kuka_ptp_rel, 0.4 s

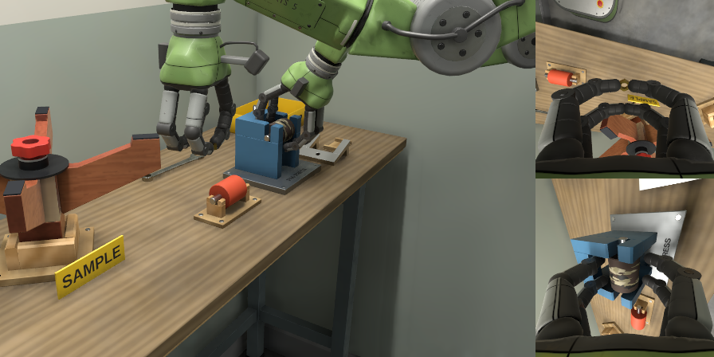R joints -36 -33 59 75 135 92 10, 466 -11 94, 50 -1 -87, -87 2 -50, 54, tips 18 -35 147, 18 35 146, -18 35 146, -18 -35 146. L joints 27 -37 86 63 120 148 14, 390 353 181, 0 0 -100, -18 98 0, 8, tips 18 11 130, 18 -13 130, -18 -6 130, -18 6 129. Torso joints 779. Base. Camera -32 922 447, 45 -80 -39, -87 -50 3

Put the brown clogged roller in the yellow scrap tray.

R: GRIP(38.2)
R: SET_thumb({thumb_x 0.0, thumb_y 4.8, thumb_z 0.1})
R: SET_index({index_x 0.0, index_y -4.4, index_z 0.1})
R: SET_middle({middle_x 0.0, middle_y -4.3, middle_z 0.1})
R: SET_ring({ring_x 0.0, ring_y 4.2, ring_z 0.1})
L: GRIP(0.0)
